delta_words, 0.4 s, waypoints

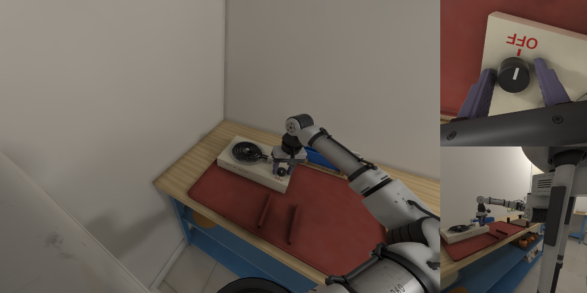R 256 489 435, 0 100 0, -100 0 6, 49. Base. Camera 568, 0 63 77, 100 0 0

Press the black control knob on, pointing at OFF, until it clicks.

R left 6 up 59 near 9 open 40 B500500500
